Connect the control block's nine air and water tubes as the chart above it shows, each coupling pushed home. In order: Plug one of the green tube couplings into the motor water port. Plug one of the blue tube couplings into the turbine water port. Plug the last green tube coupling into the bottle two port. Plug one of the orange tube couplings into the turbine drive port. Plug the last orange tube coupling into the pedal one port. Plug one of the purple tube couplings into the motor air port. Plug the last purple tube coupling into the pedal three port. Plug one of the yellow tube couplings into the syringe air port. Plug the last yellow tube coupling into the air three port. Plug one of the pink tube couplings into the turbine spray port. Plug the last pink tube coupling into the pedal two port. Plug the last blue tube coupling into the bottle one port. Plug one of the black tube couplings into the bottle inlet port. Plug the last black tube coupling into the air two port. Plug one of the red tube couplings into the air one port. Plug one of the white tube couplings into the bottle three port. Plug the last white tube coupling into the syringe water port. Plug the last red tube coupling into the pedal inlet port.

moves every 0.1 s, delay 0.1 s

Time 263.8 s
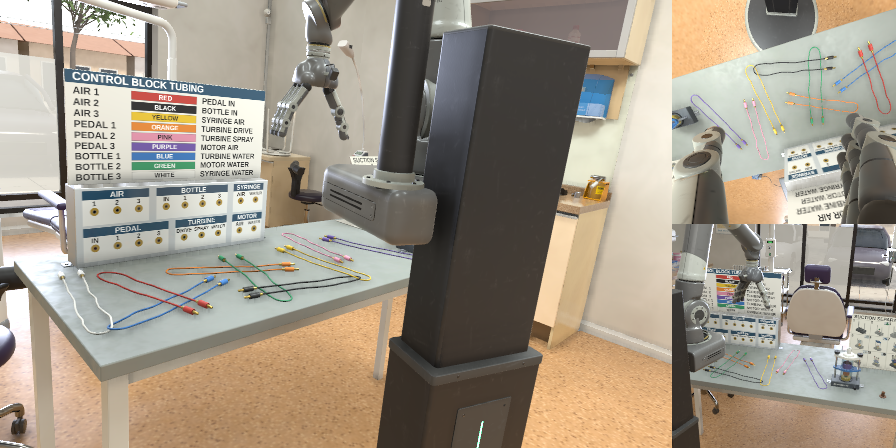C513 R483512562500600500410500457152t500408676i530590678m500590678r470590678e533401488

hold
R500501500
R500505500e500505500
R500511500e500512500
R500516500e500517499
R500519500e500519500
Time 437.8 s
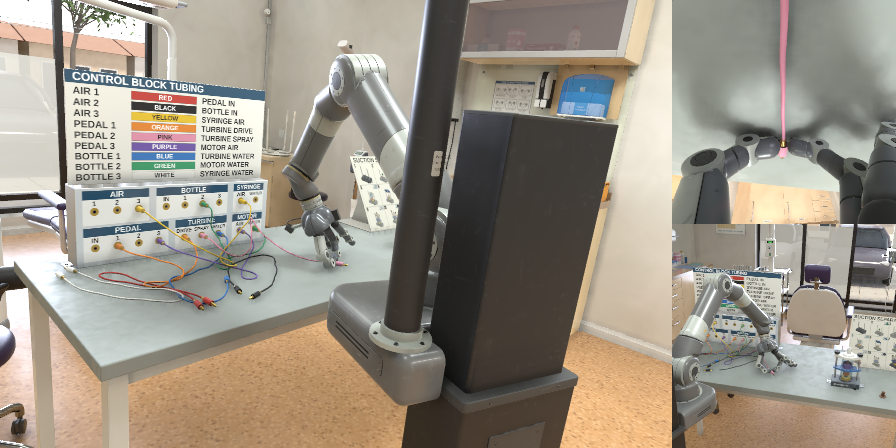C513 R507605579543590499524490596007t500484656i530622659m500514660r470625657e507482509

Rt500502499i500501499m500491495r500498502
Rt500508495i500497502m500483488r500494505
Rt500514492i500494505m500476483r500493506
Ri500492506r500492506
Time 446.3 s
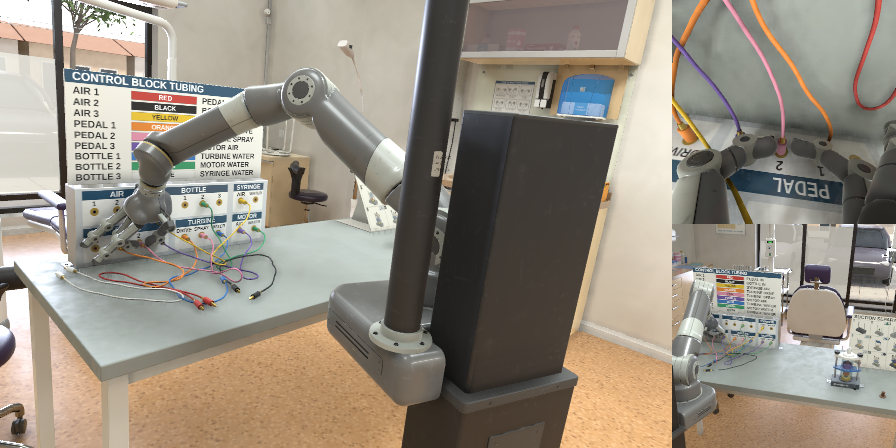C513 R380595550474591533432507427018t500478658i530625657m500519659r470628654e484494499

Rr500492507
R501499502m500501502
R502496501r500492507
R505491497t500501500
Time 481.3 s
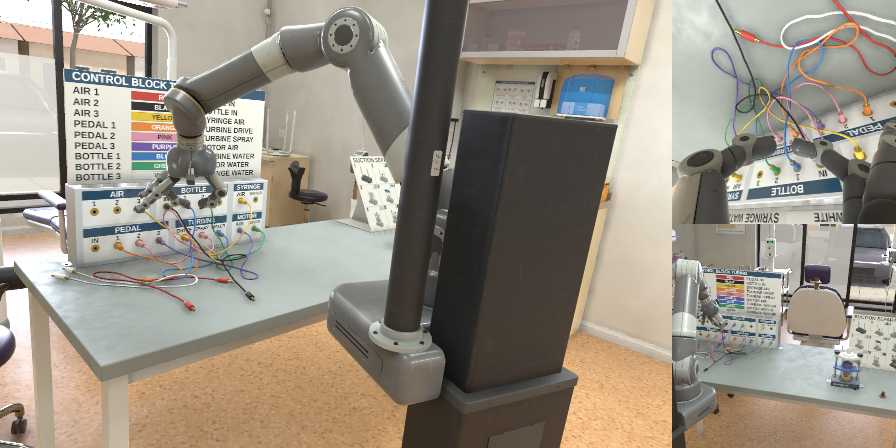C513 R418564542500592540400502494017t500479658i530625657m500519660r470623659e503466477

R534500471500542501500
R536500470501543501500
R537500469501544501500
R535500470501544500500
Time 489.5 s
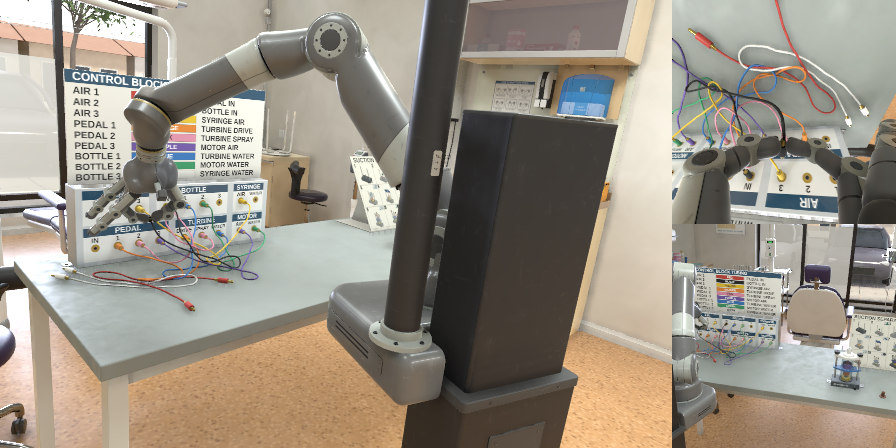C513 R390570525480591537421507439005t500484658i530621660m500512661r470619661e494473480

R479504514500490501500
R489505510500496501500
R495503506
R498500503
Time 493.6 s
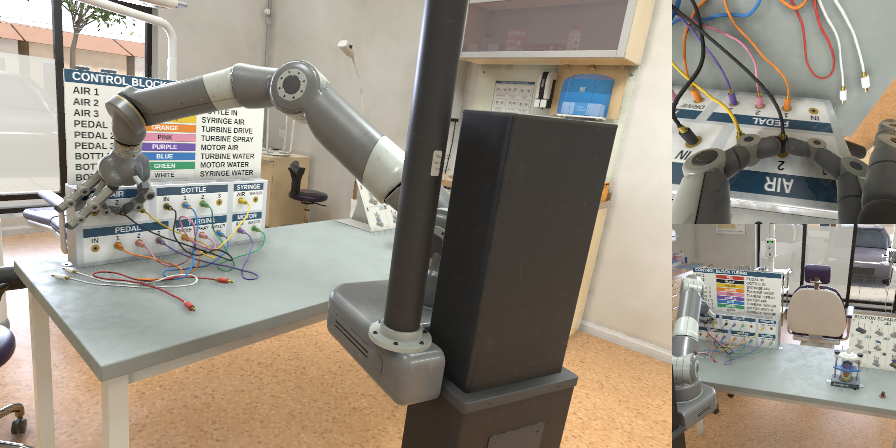C513 R370572540476591534428507431005t500484658i530621660m500512660r470625657e480491489

hold
Rt500509494i500501499m500484490r500501499
Rt500502499i500499500m500497499r500497503
Rt500499500m500501500
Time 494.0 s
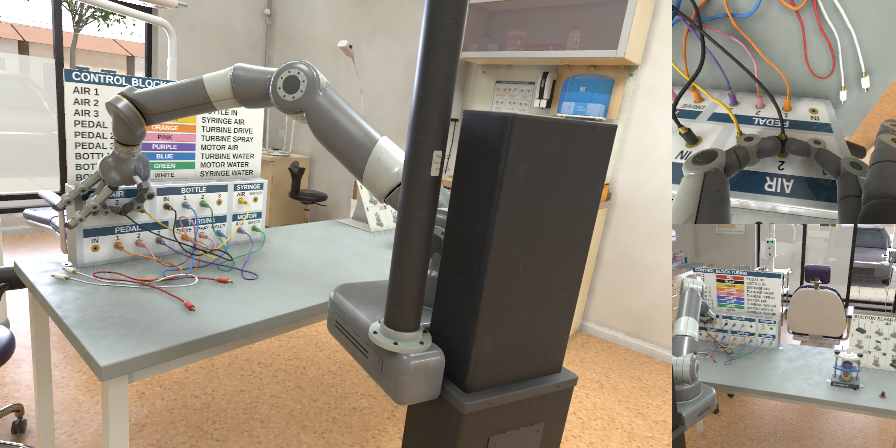C513 R370572540476591534428507431005t500484658i530622660m500512660r470629652e480491489

Rt500497500m500503500
Rt500496500m500504500
Rt500493500i500506495m500507500r500499501
Rt500496500i500505496m500506500r500499501
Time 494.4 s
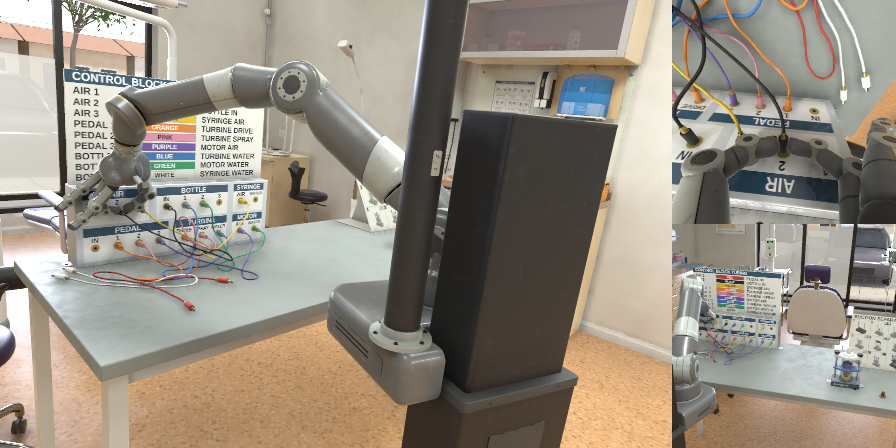C513 R370572541476591534428507431011t500481658i530616665m500515660r470626655e480491489

Ri500508493
Ri500505496r500499501
Ri500505496r500499501
R501500499i500505496r500500499
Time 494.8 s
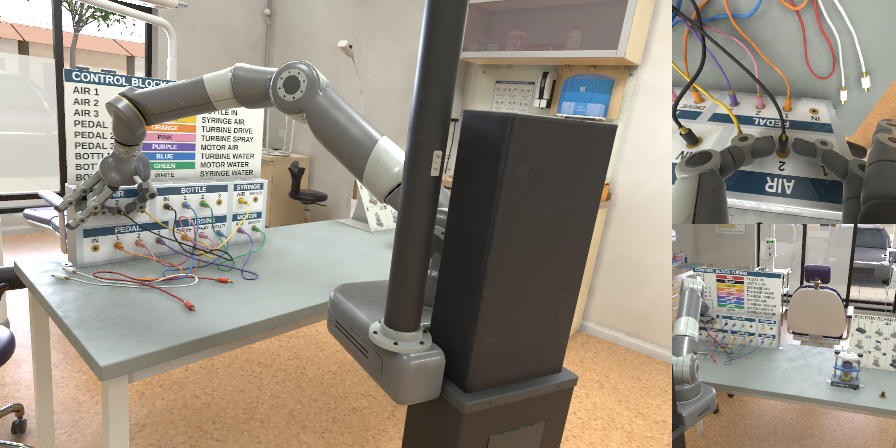C513 R370572541476591534428506431019t500478658i530622660m500520660r470626656e480491489

R502500497500499500500r500501499
R505499495501498500500i500502498r500499500
R508498493501497500500t500501500r500502498
R510498491500497500500
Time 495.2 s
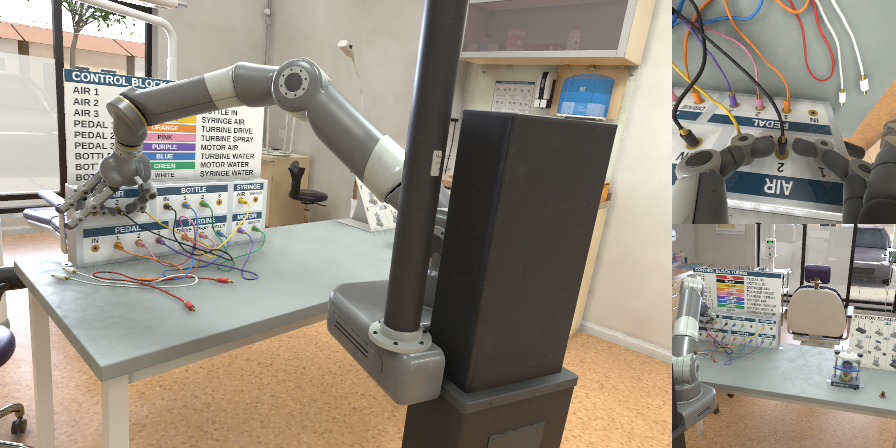C513 R372572539475591534430507429019t500478658i530624657m500520660r470623659e482488488

R508499493500498501500r500503497
R505500495r500504496
R502500497500499500500
hold
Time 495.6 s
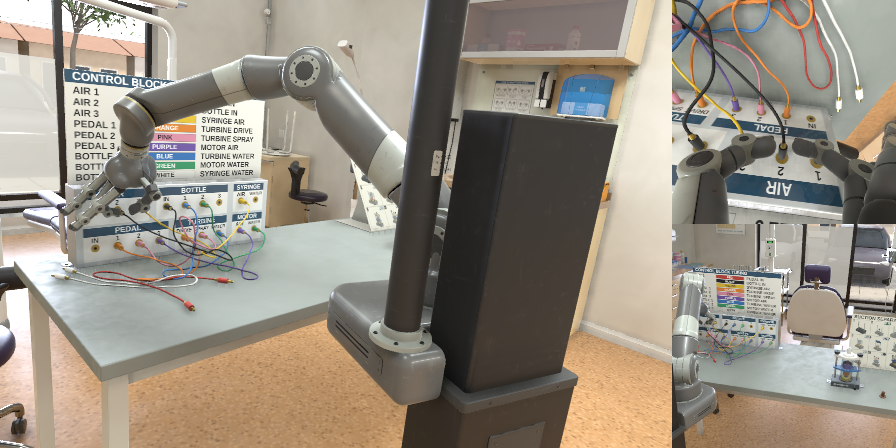C513 R375571536473590534431507428018t500478658i530625657m500520660r470622660e485484487

hold
R499501501
R498502503
R497504504
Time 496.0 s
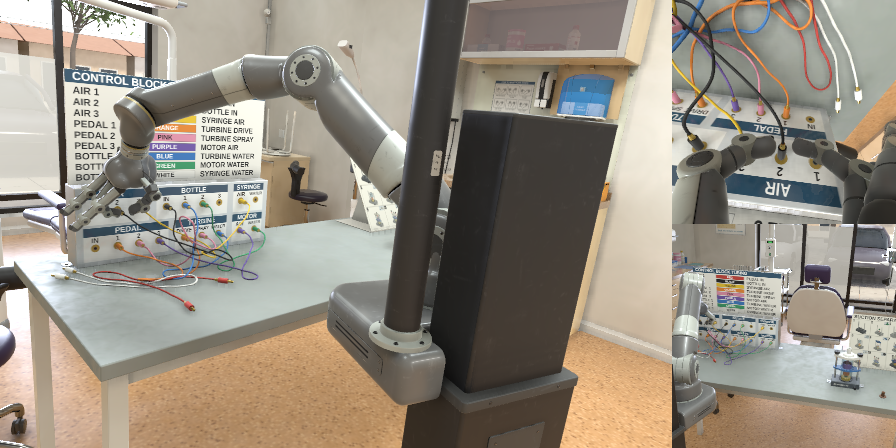C513 R374572537473590533432507427018t500478658i530625657m500520660r470622660e485485488

R496504504500500499500
R496503503
R497503503
hold
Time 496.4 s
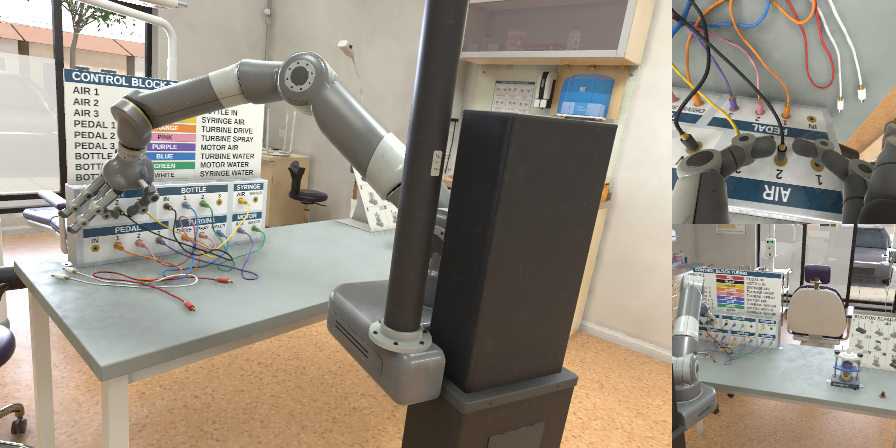C513 R373573538474591533432507427018t500478658i530625657m500520660r470622660e483488489

hold
hold
hold
Rt500505500m500495500r500503497
hold
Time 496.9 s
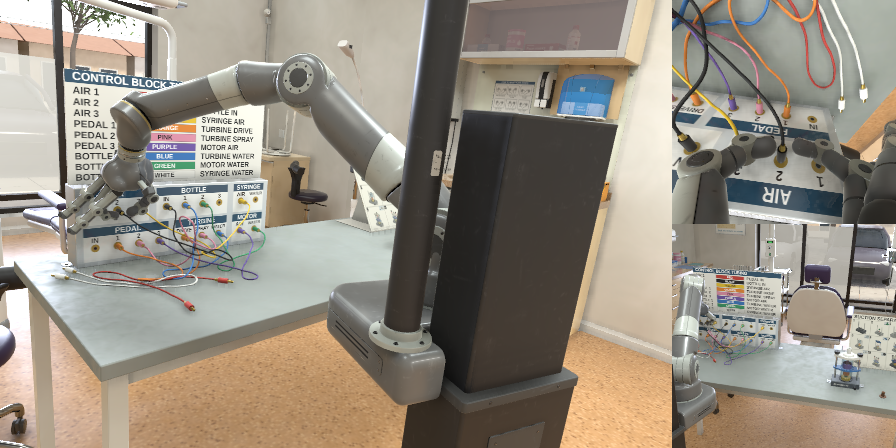C513 R372574538474591533432507427017t500479658i530625657m500519660r470622660e483488489

Rm500495500
Rt500504500m500495500
Rt500503500m500495500
Rt500503500m500495500
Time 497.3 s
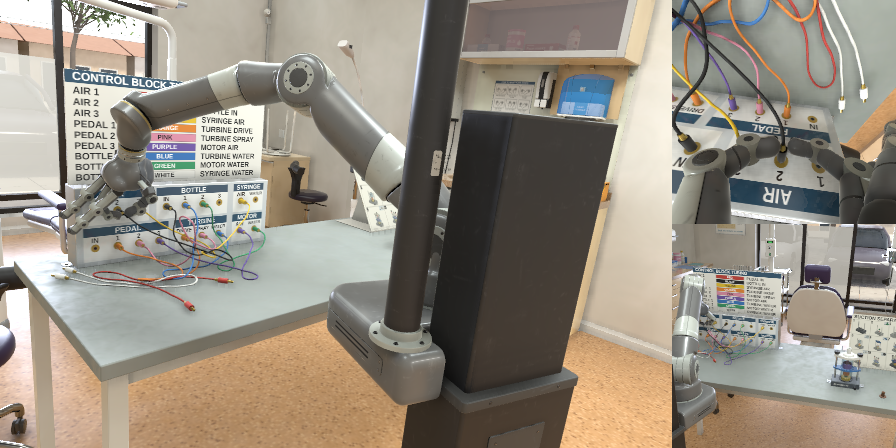C513 R373574538474591533432507427006t500484658i530625657m500513660r470621660e483488489

Rt500498500m500494500
Rt500502498i500499501m500495497r500503497
Rt500510494i500494505m500485490r500500499
Rt500516491i500493506m500477484r500496503
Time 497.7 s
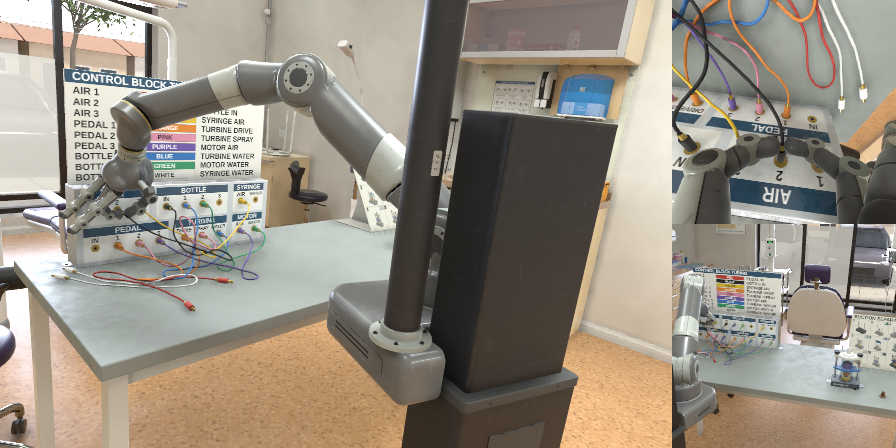C513 R373574538474591533432507427001t500485657i530622659m500509659r470619662e483488489

Rt500517490i500493506m500476483r500494505
Ri500492506r500494504
Ri500492506r500496503
Ri500492506r500496502
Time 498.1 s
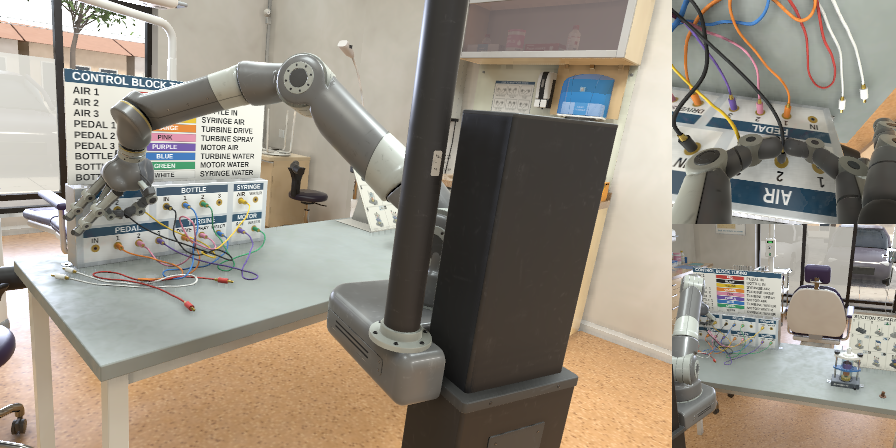C513 R373574538474591533432507427000t500486657i530614666m500509659r470611668e483488489

Ri500492505r500494504
Ri500512491r500509493
Ri500511491r500512491
Ri500513490
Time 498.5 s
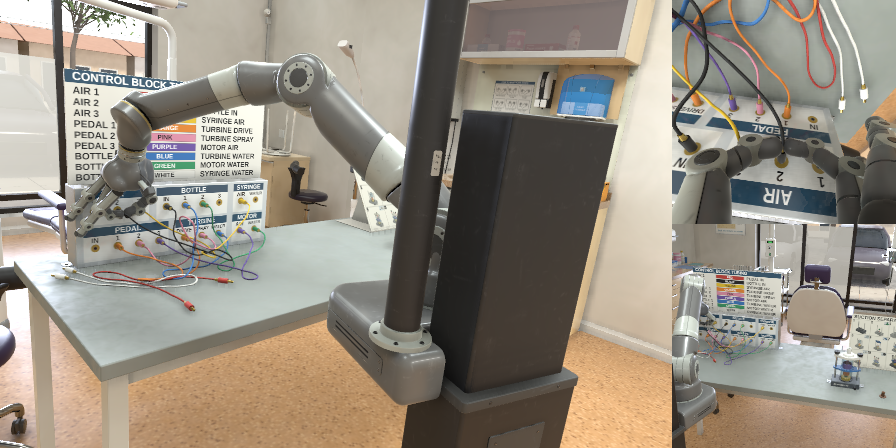C513 R373574538474591533432507427000t500486657i530618663m500509659r470615665e483488489

Ri500509492r500510492
Rr500508493
hold
hold
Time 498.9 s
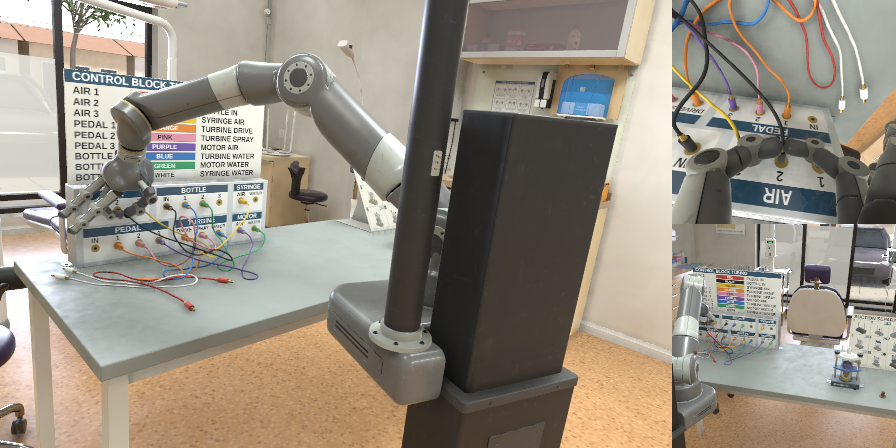C513 R373574538474591533432507427000t500486657i530626656m500509659r470625656e483488489

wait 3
R499499501
R499499503
R497499505
R496498507500500500500
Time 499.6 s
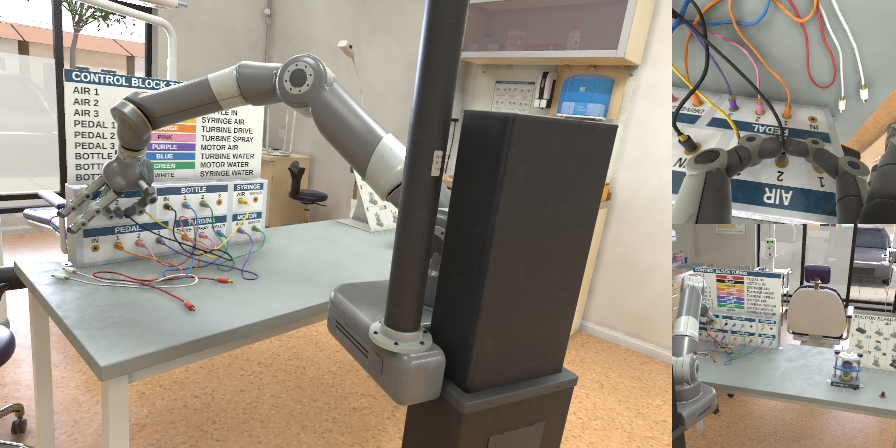C513 R373574539474591533432507427000t500486657i530626655m500509659r470626656e482488489

R494498509
R494499510
R493499510
R495499509
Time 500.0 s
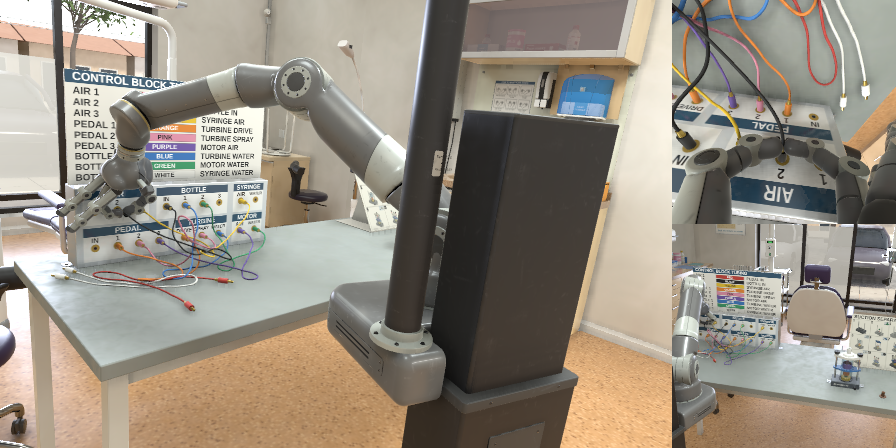C513 R371574540475591533431507428000t500486657i530626655m500509659r470626656e481490490

hold
hold
R497499507
R498499505
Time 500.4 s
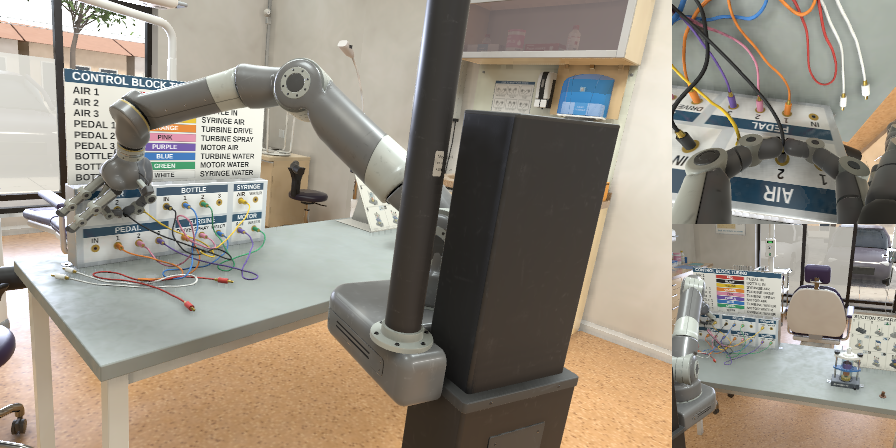C513 R371574540474591533431507428000t500486657i530626655m500509659r470626656e481490489

R499500503
R500500501
hold
hold
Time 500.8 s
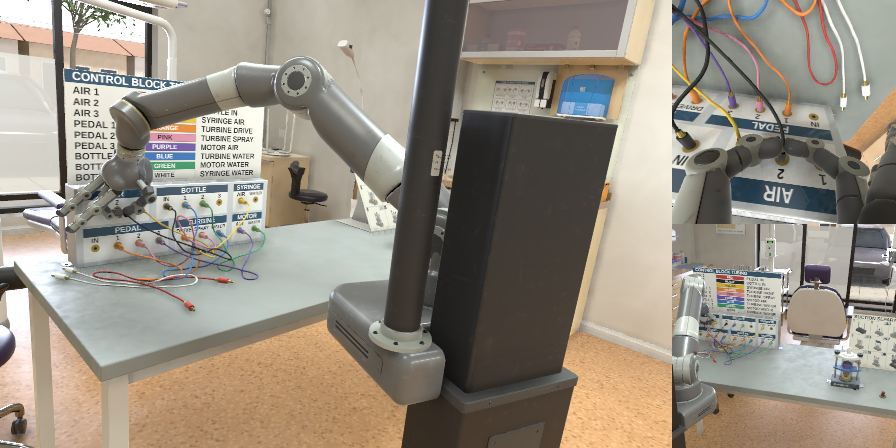C513 R372574540474591533432507427000t500486657i530626655m500509659r470626656e482489489

Rt500496501i500498502m500496497r500498501
Rt500491502m500511501
R500500502t500490502m500513501r500499501
Rt500492501m500514501
Rt500496500m500505500
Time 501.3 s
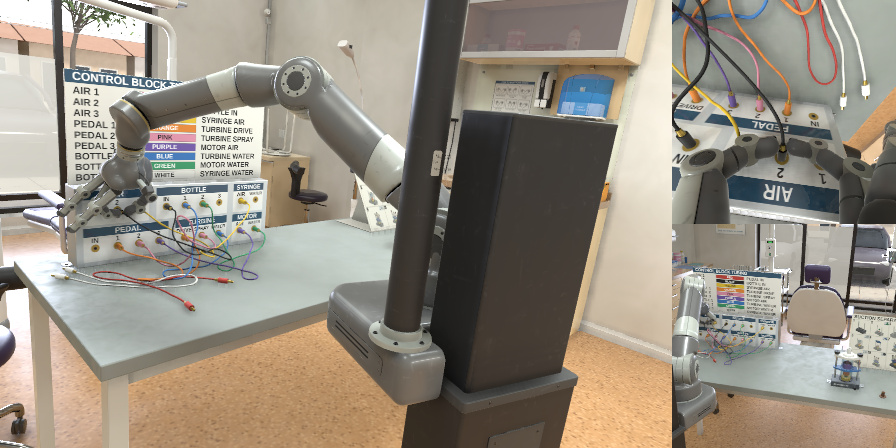C513 R371573540474591533432507427016t500480658i530625657m500519660r470625656e482489489

Rm500499500
Rm500496500
R502498500t500499501
R504493498
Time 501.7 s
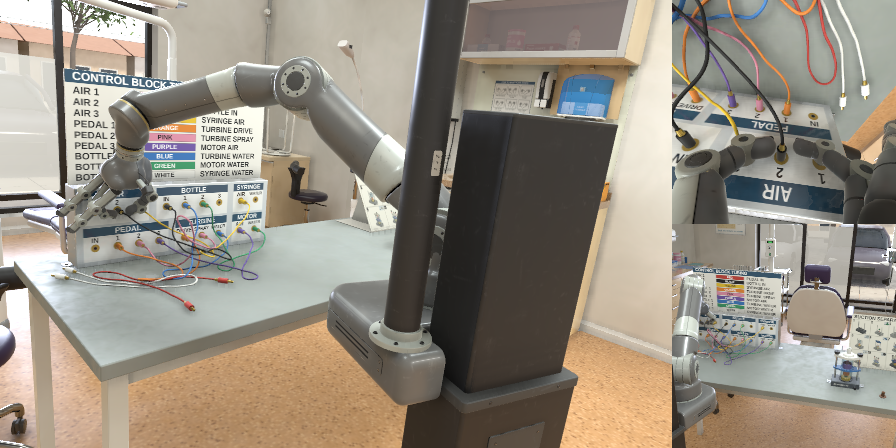C513 R371573539474591533432508427019t500478657i530624657m500520660r470625657e482489489

R509487492t500500501
R514483484499502500500t500502500
R521484477499510501500
R526487473499520501500
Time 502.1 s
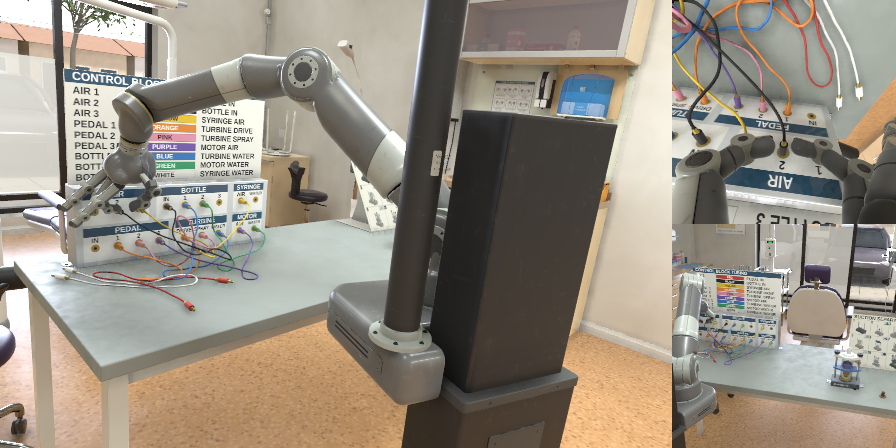C513 R376567535475591534429507430018t500478658i530624657m500519660r470625657e487481485

R531491469499531501500
R534496467499540501500
R537499466499545501500e499492474
R537500466499546501500
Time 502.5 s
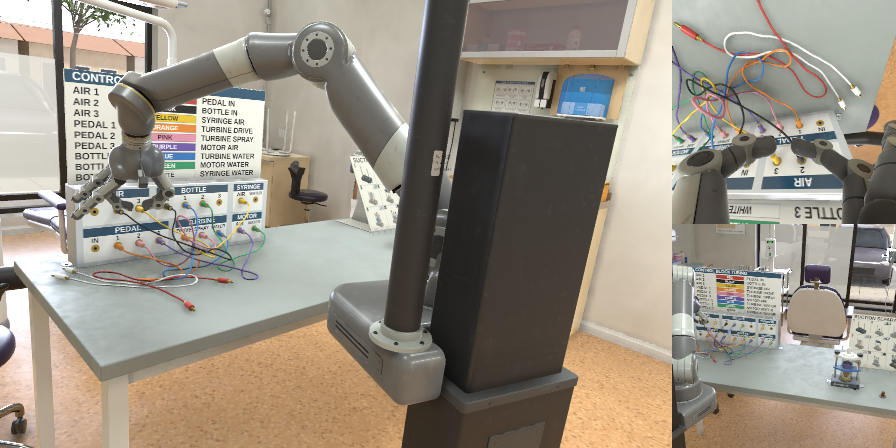C513 R391564521491591541404503473017t500479658i530624657m500519660r470625657e490473472

R538500466500546501500
R537500465500546501500
R536502466500546501500
R533505469501547500500
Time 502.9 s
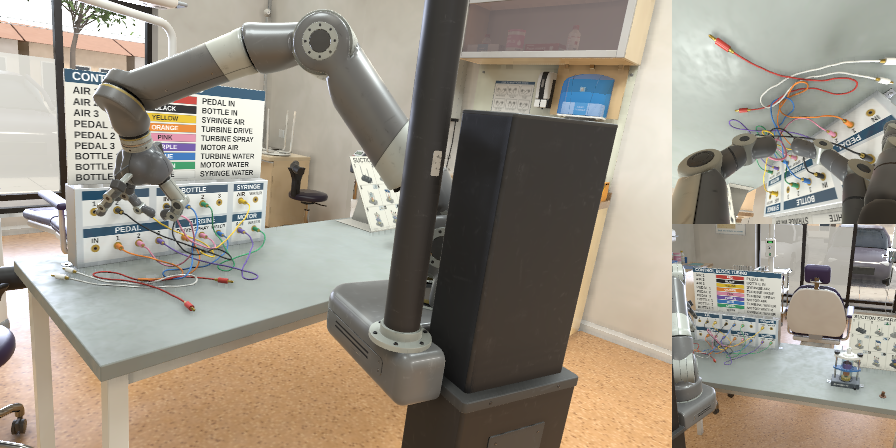C513 R409564506516591538409498542016t500479658i530624657m500519660r470625657e490471464

R526511475501547500500
R519517482501546500500
R514522488501546500500
R511525490501546500500
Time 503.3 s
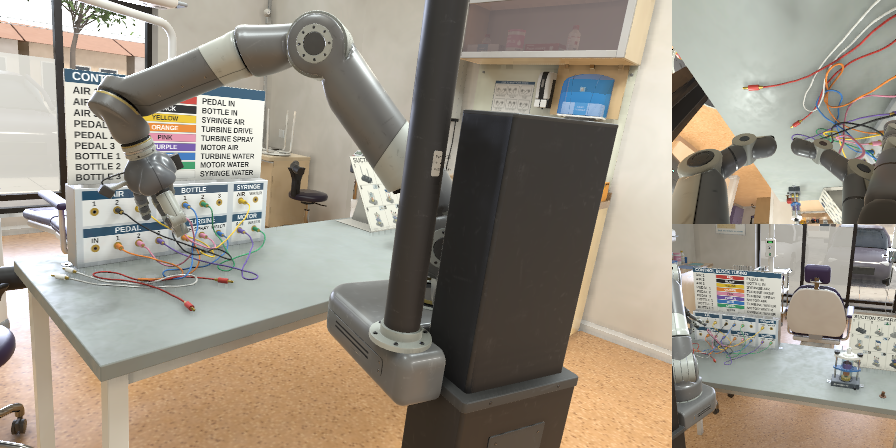C513 R421571496537591518468495595016t500479658i530624657m500519660r470625657e486475463

R510526491502545499500
R510526492502545499500
R510526492501545499500
R510525493501544499500
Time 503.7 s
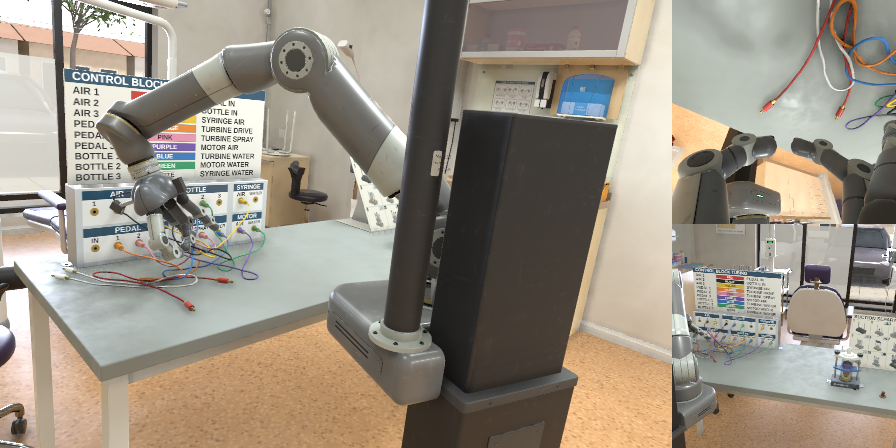C513 R425582492542590495529492595016t500479658i530624657m500519660r470625657e481480467

R508524494501538499500
R506523494501531500500
R504518496501519500500
R502511499500508500500
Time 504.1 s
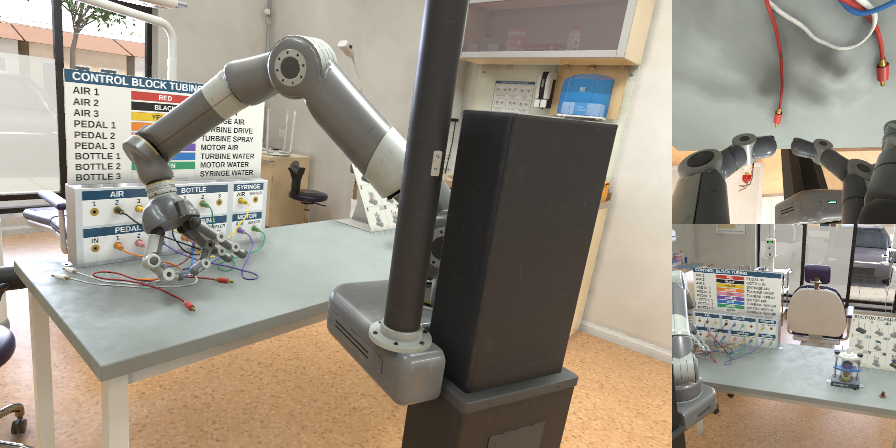C513 R428592489536590475574489567016t500479658i530624657m500519660r470625657e481481470

R501505500
hold
hold
hold
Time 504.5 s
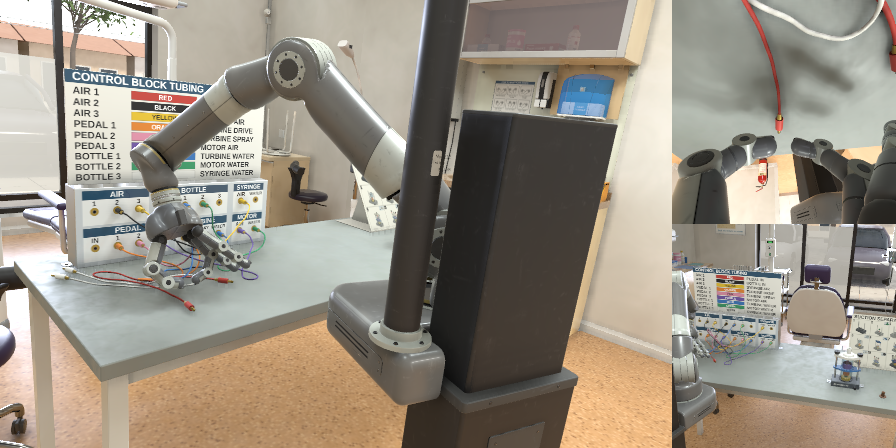C513 R428594488535590474576489564016t500479658i530624657m500519660r470625657e481481470

R500505500
R500512500501500500500t500501500
R499518500
R499521500
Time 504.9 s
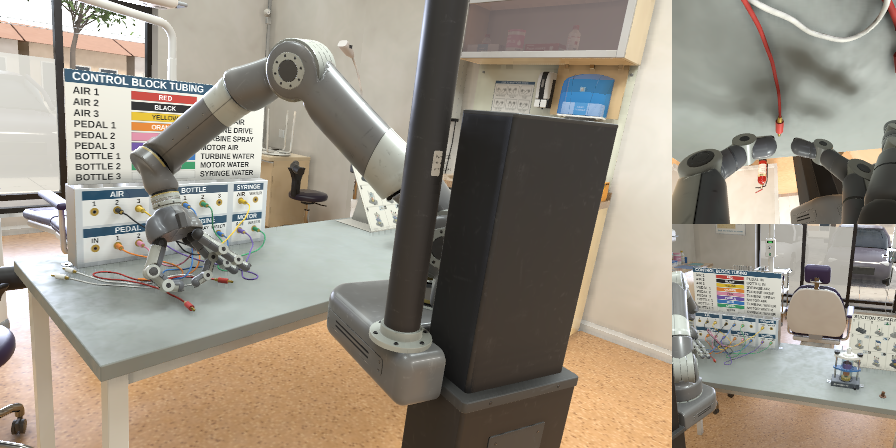C513 R428598488535590474576489564016t500479658i530624657m500519660r470625657e479483470

R500519500500500501500
R500514500
R500508500
R500504500
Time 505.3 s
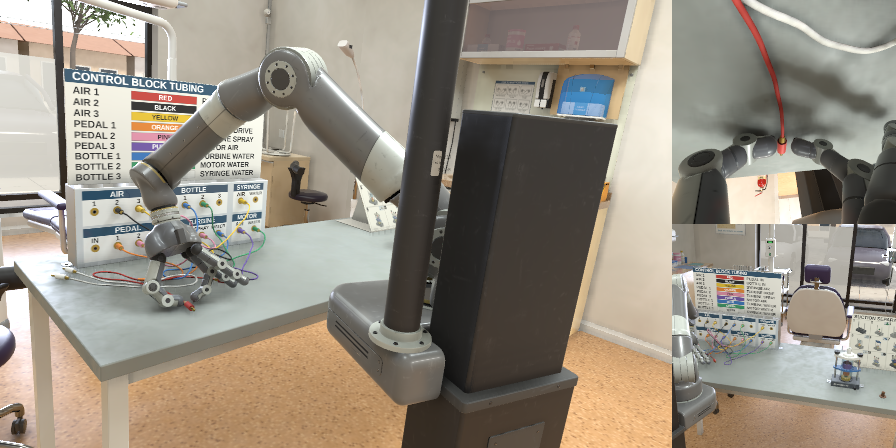C513 R428605488534590474576489564015t500480657i530624657m500519660r470625657e477486471

Rt500499501
R501503501
Rt500498502
hold
Rt500501502m500496500
Rt500503502m500495500
